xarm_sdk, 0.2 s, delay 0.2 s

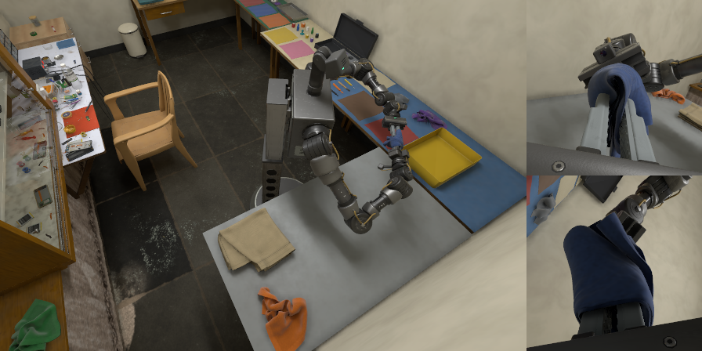R 504 -65 1076, 11 99 1, -76 7 64, 7. L 511 -20 1078, -12 -99 0, -99 12 0, 12. Base. Camera -115 -977 2038, -3 56 -83, 100 7 1
right.set_servo_cartesian([504.1, -64.8, 1075.6, 88.8, 49.8, 172.9])
right.set_gripper_position(55)
left.set_servo_cartesian([510.7, -20.1, 1077.7, 70.2, -89.8, 13.0])
left.set_gripper_position(94)
base.move(0.0, 0.0, 0.0)

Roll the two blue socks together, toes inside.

right.set_servo_cartesian([504.2, -75.7, 1075.7, 88.7, 49.9, 172.6])
right.set_gripper_position(69)
left.set_servo_cartesian([510.8, -18.8, 1077.6, 126.5, -89.9, -43.2])
left.set_gripper_position(66)
